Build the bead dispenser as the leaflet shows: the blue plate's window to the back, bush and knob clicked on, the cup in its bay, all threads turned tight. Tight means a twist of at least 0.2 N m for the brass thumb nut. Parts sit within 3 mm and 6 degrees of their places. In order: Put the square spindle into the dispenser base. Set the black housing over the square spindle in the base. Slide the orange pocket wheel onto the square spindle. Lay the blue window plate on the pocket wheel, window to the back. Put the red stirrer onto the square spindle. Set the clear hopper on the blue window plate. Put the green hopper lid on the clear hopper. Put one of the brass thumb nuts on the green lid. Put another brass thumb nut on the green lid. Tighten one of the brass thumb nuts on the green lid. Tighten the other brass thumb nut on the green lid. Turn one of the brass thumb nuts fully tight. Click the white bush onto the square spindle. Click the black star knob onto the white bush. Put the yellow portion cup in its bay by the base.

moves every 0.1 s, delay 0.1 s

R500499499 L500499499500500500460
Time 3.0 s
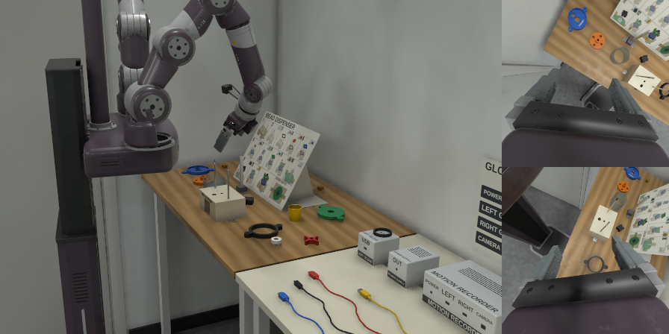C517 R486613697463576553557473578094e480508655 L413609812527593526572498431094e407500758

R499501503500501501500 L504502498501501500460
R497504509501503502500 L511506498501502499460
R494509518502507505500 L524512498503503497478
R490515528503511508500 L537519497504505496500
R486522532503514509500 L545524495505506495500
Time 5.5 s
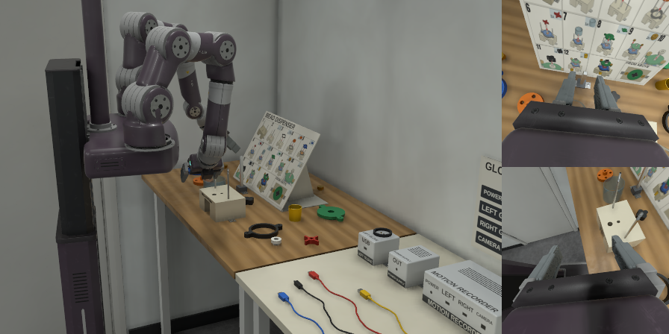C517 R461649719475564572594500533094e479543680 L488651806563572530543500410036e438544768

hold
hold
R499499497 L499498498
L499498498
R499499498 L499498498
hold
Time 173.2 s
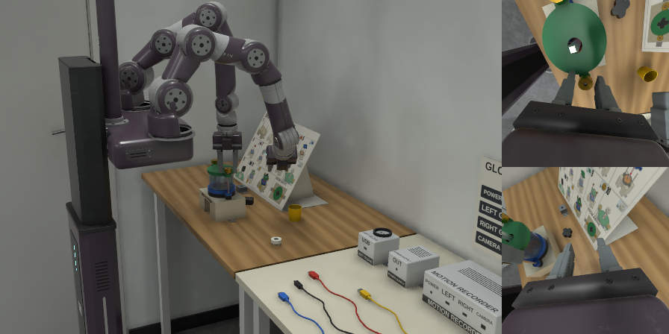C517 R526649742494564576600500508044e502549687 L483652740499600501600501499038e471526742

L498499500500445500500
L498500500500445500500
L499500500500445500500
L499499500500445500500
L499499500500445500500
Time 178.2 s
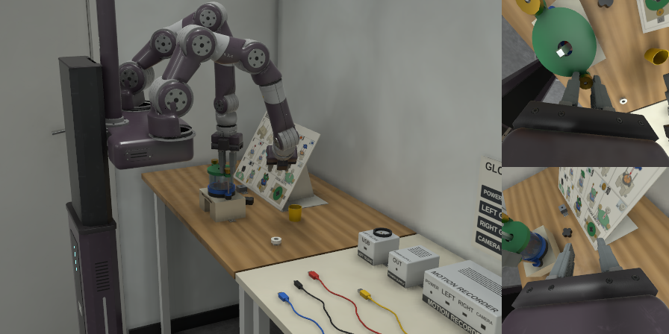C517 R526649742494564576600500508044e502549687 L483653740501600501593500462024e471526741

L497499502501556500500
L497499502501556500500
L498499501501555500500
L498499501500542500500
L498499501500520500500
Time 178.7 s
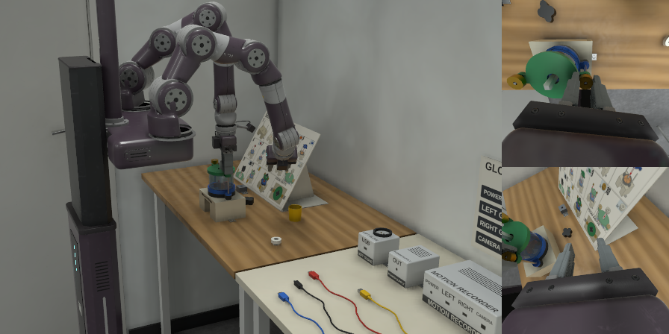C517 R526649742494564576600500508044e502549687 L483653740502600501516500401024e471526742

L498499500500505500500
hold
hold
L498499500500478500514
L498499501500456500500
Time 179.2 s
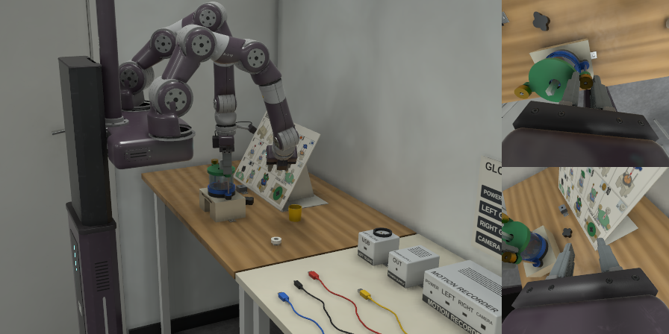C517 R526649742494564576600500508044e502549687 L483653740502600500509500400025e471526742

L497500501500448500500
L498500500500448500500
L498500500500448500500
L498500500500448500500
L499500501500449500500
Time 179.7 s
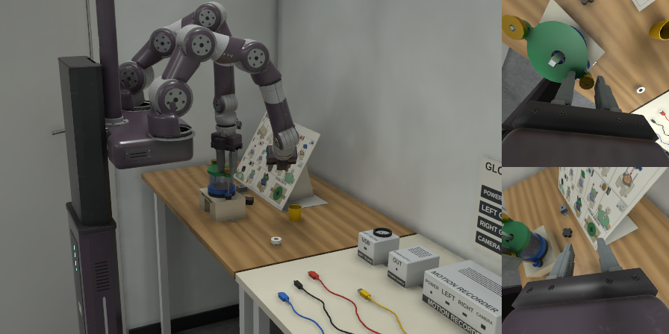C517 R526649742494564576600500508044e502549687 L482653740501600502587500451038e471526741

L498500501500449500500
L498500500499449500500
L499499500499449500500
L498499500500448500500
L498500500500449500500
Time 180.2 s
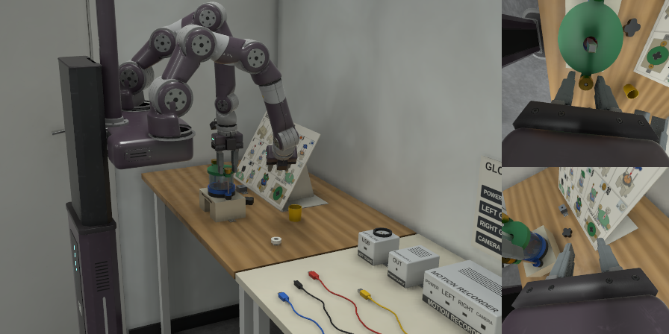C517 R526649742494564576600500508044e502549687 L482652740499600501589500545038e471526742

L498500500500449500500
L498500500500448500500
L498499500500448500500
L499499500500448500500
L499499500500449500500
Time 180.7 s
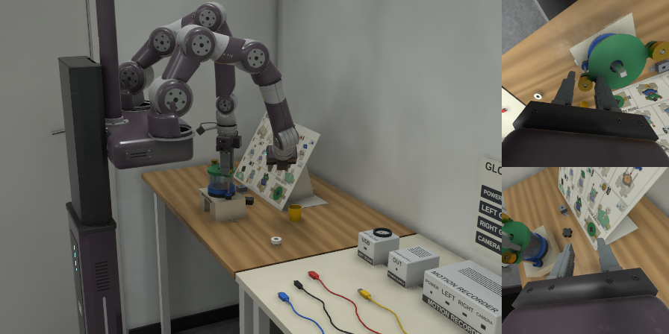C517 R526649742494564576600500508044e502549687 L482653740498600500513500599038e471526742

L499500500500449500500
L500499500500449500500
L500499500500449500500
L499499500500449500500
L499499500500449499500
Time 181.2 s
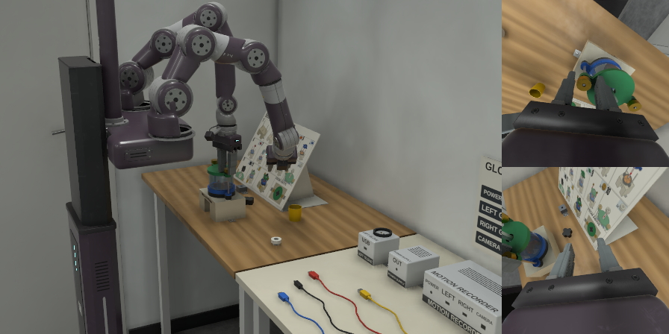C517 R526649742494564576600500508044e502549687 L482653740499600499425500566038e471526742

L500499500500449499500
L499499501500449500500
L499499501499449500500
L500499500500448500500
L499499500500449499500
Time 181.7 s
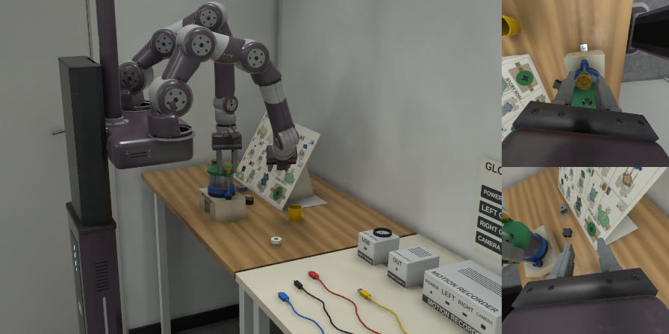C517 R526649742494564576600500508044e502549687 L482653740500600498401500485038e471526743

L499499500500449500500
L499499500500449500500
L498500501500452500500
L499500501500471500500
L499499500500490500500
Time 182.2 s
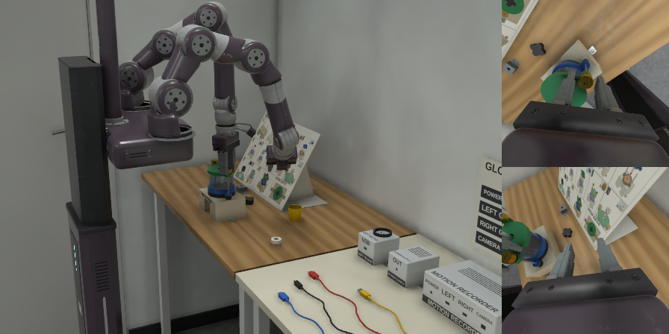C517 R526649742494564576600500508044e502549687 L482653740501600500460500408038e471526742

hold
hold
L499500500500524500462
L499500500500547500500
L498500500500555500500
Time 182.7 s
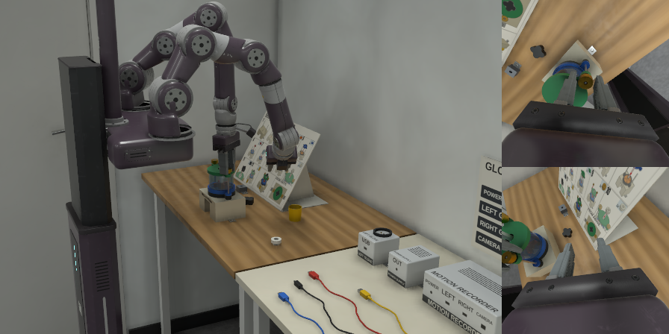C517 R526649742494564576600500508044e502549687 L482653740501600499443500418025e472526742

L498499499500556500500
L498499499500556500500
L497499499500556500500
L497499499500555500500
L496499498500555500500
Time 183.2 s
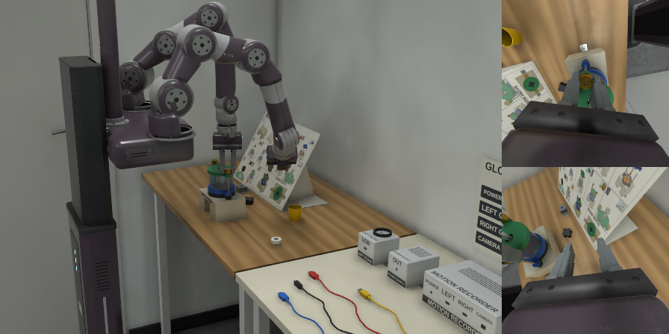C517 R526649742494564576600500508044e502549687 L483653740500600499400500508025e472526743

L496499498500555500500
L496499499500556500500
L495499499500556501500
L495499499500556501500
L495499500500556501500
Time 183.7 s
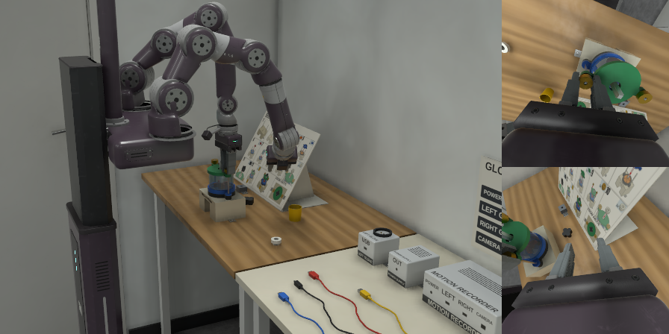C517 R526649742494564576600500508044e502549687 L483653740500600499456501590024e471526742

L495500500500556501500
L495500500500556501500
L495500501500556501500
L495500501501555501500
L495500501501555501500
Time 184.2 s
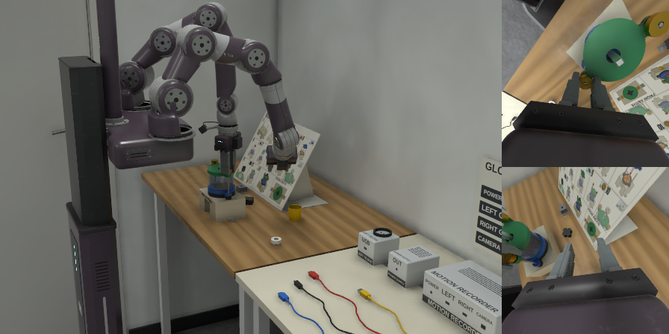C517 R526649742494564576600500508044e502549687 L483653740499600500556500583024e471527742

L495500501501555501500
L495500502500556501500
L496500502500556501500
L496500502501556500500
L496500502501555500500
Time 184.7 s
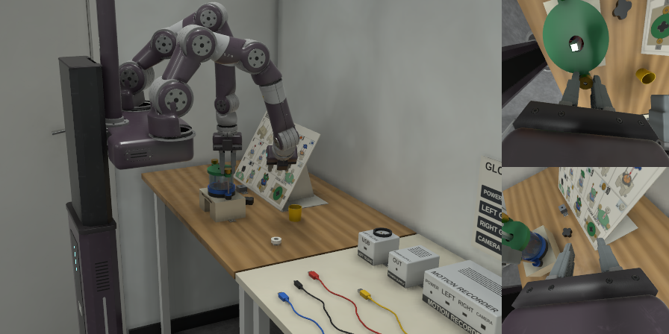C517 R526649742494564576600500508044e502549687 L483653740500600501600500493024e471526741

L497500502501555500500
L497500501500555501500
L497500501501555501500
L497500501501556500500
L497499501500552500500
